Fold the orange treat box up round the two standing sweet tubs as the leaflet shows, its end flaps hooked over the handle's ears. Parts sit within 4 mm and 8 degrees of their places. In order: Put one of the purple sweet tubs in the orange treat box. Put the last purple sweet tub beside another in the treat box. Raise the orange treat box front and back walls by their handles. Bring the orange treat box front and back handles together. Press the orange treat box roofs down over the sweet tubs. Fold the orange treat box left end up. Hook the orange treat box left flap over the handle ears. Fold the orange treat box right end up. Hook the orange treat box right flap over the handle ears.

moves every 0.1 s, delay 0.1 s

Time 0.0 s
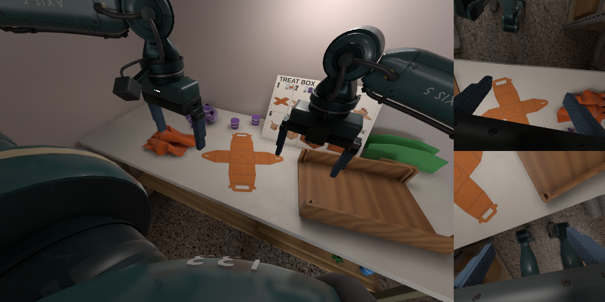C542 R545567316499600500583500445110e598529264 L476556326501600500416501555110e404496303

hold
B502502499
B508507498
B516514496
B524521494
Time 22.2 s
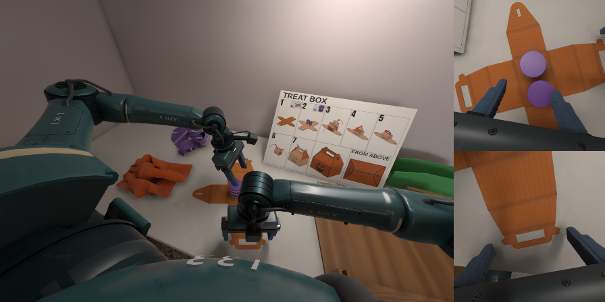C542 R516620295500600500600500500110e586553271 L514607341536593491454510412068e421540335

L502503523505517505540
L502505524505517505540
L503505524505517504535
L503504524505517504500
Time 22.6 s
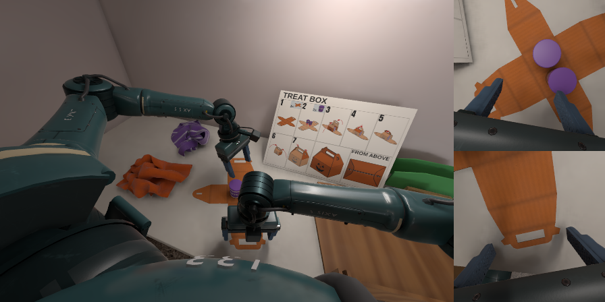C542 R516620295500600500600500500110e586553271 L515608351526596489432511428084e429539338

L502504524505517505500
L502504524505518505500
L502505524505518505500
L502505525505517505500
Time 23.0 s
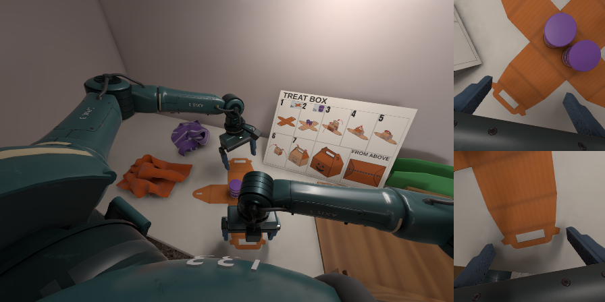C542 R516620295500600500600500500110e586553271 L516610361517598490415510449110e438539341

L502505524504517504500
L502507521504517504500
L502510518505517505500
L501513513505517505500
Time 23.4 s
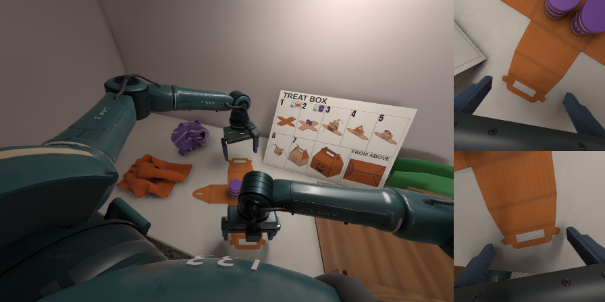C542 R516620295500600500600500500110e586553271 L517613372507600494403505476110e448541343

L500515509505516504500
L499514505504512503500
L500511503503508502500
L500506501501504501500
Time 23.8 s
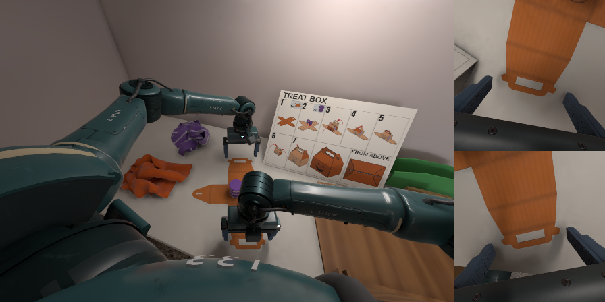C542 R516620295500600500600500500110e586553271 L517618375501600499400501495110e452542343

hold
hold
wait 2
R501507500 L500507500501500500500e501500500
R501514499501500501500 L499515500e503502500
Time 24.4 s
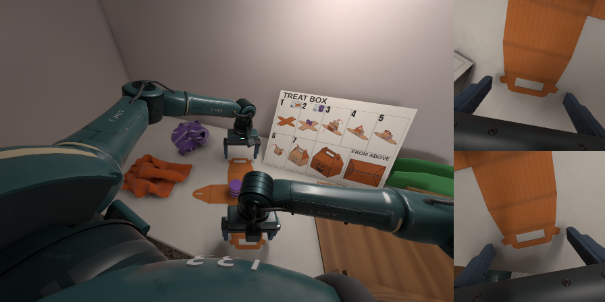C542 R516620295500600500600500500110e586553271 L517620376500600500400500499110e453543343

R501515499 L500516500e504505500
R501512499 L500512500
R500510500 L500510500
R500508500 L500508500
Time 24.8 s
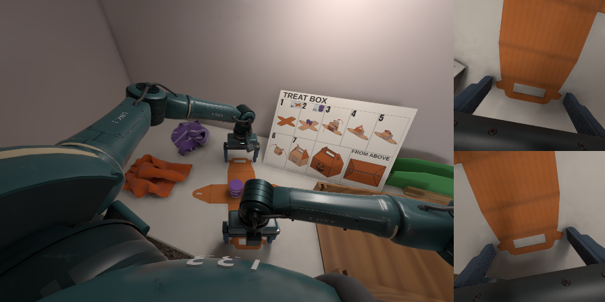C542 R516625295500600500600500500110e586556270 L516625376500600500400500499110e454544343

R500506500 L500506500
hold
hold
R500505500 L499505500
R500503500500500500495 L499504500500500500495
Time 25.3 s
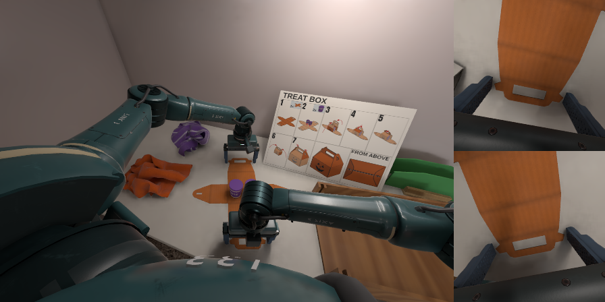C542 R516626296499600501600501500110e586556270 L517626376500600501400500499110e454545343

hold
R500503500500500500495 L500504500500500500495
hold
R500503500500500500495 L500503500500500500495
hold
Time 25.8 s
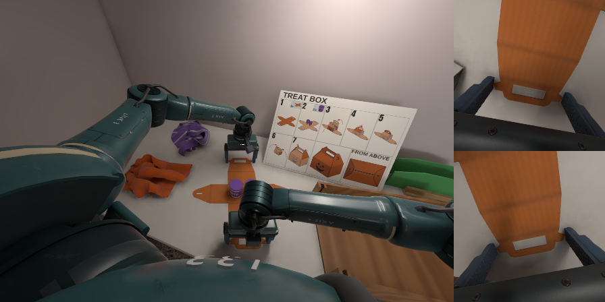C542 R516626295499600501600501500104e586556270 L517626376500600501400500499105e454545343

hold
R500501500 L500502500
R500500500 L500500500
R500498500 L500498500501500500500
R500496500 L500497500
R500495500 L500495500
R500494500 L500494500
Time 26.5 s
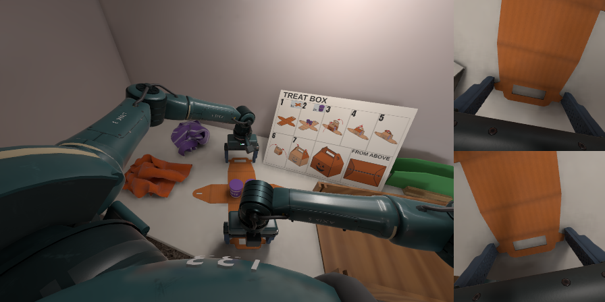C542 R516625295499600501600501500104e586556270 L517626376500600502400500499105e454544343

R500492501 L500492499
R500491501 L500490499
R500488502 L500488498
R501485503 L500485497
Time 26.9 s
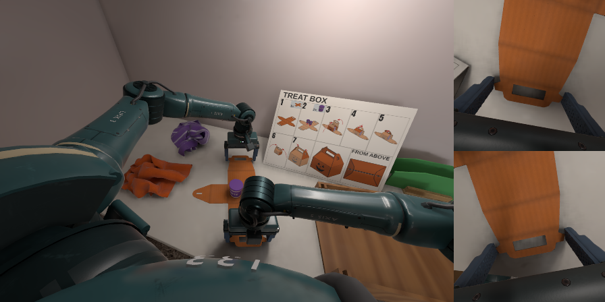C542 R516622295499600501600501500104e586554270 L517622376500600502400500499105e453543343

R500480506 L500480494
R500480507 L500480493
R500495502500500500495 L500494498
R500505498 L500505502
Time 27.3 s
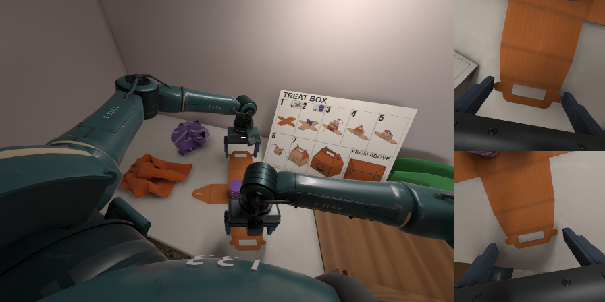C542 R516614298499600501600501500100e587550271 L517615373501600502400501499105e450539343

R500505498500500500495
R500501500500500500495
R500500500
R500500500500500500495
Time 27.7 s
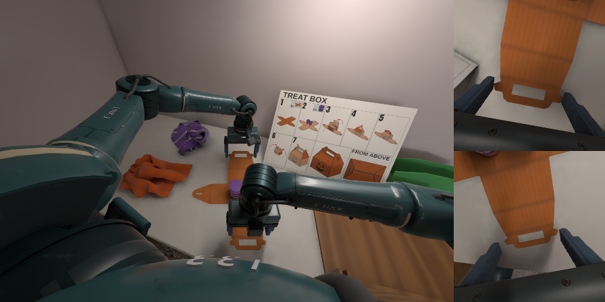C542 R516616297499600501600501500090e587550271 L517616374500600501400500499105e451540343

hold
R500500500500500500495
hold
R500500500500500500495
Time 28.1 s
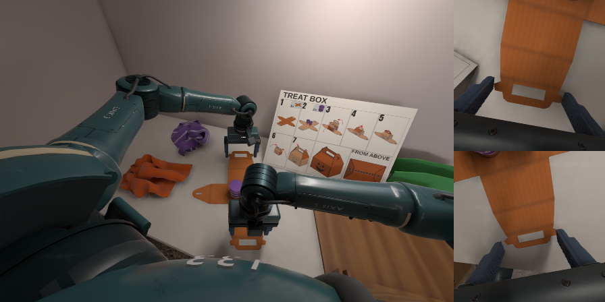C542 R516616297499600501600501500080e587550271 L517616374500600501400500499105e451540343

hold
R500500500500500500495
hold
R500500500500500500495
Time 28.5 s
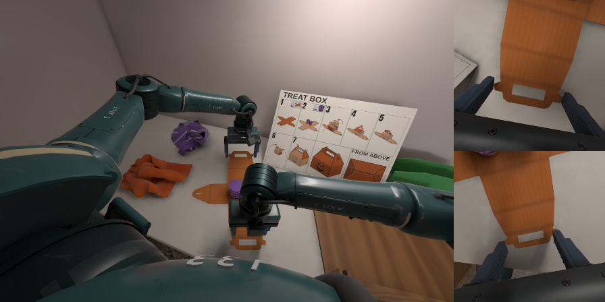C542 R516616297499600501600501500070e587550271 L517616374500600501400500499105e451540343

hold
R500500500500500500495
hold
R500500500500500500495
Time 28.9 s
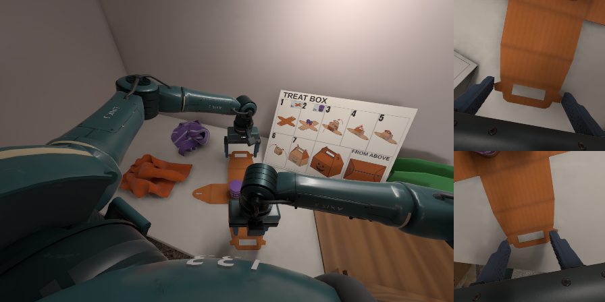C542 R516616297499600501600501500060e587550271 L517616374500600501400500499105e451540343

hold
R500500500500500500495
hold
R500500500500500500495
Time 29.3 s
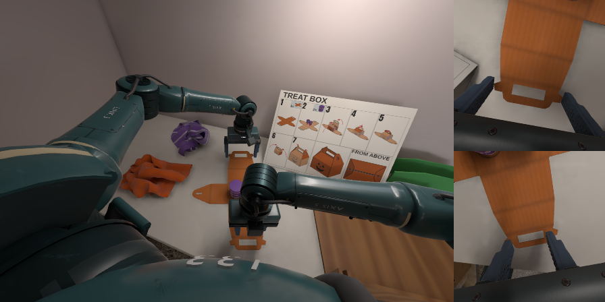C542 R516616297499600501600501500050e587550271 L517616374500600501400500499105e451540343

hold
R500500500500500500495
hold
R500500500500500500495
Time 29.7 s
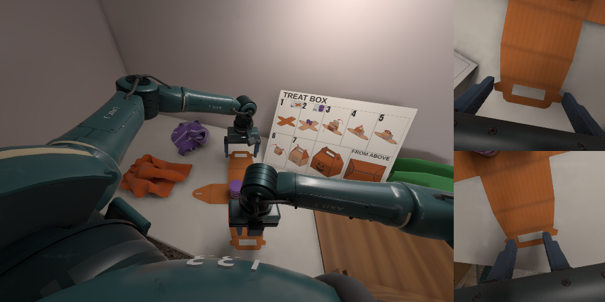C542 R516616297499600501600501500040e587550271 L517616374500600501400500499105e451540343

hold
R500500500500500500495
hold
R500500500500500500495
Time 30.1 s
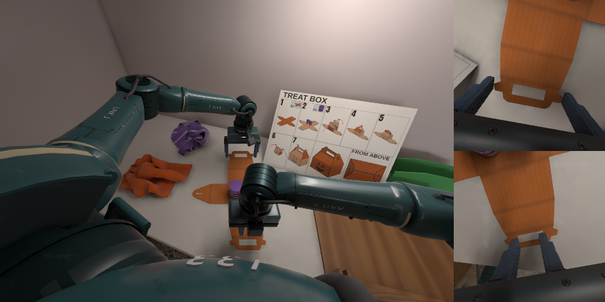C542 R516616297499600501600501500030e587550271 L517616374500600501400500499105e451540343

hold
R500500500500500500495
hold
R500500500500500500495
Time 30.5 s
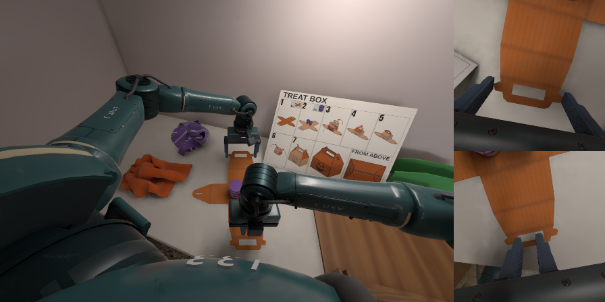C542 R516616297499600501600501501020e587550271 L517616374500600501400500499105e451540343

hold
R500500500500500500495
hold
R500500500500500500497
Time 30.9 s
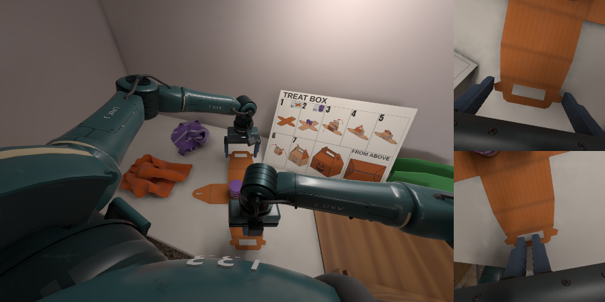C542 R516616297499600501600501501009e587550271 L517616374500600501400500499105e451540343

hold
R500500500500500500540
R500500500500500500540
R500500500500500500540
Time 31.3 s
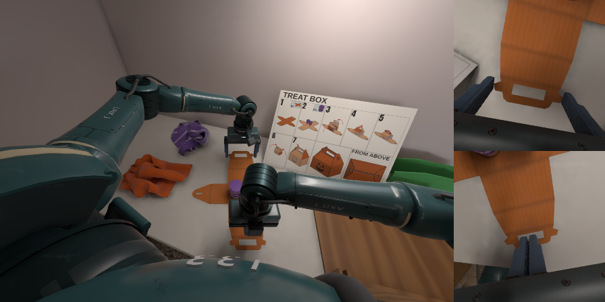C542 R516616297499600501600501501005e587550271 L517616374500600501400500499105e451540343

R500500500500500500540
R500500500500500500540
R500500500500500500540
R500500500500500500540
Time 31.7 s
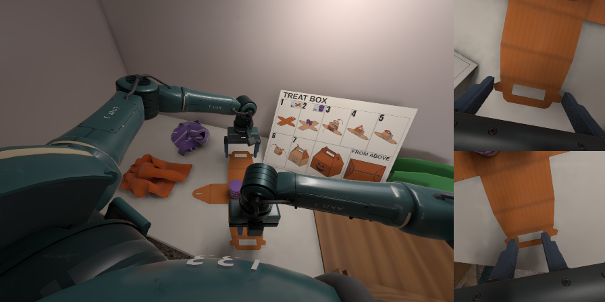C542 R516616297499600501600501501041e587550271 L517616374500600501400500499105e451540343

R500500500500500500540
R500500500500500500540
R500500500500500500540
R500500500500500500533
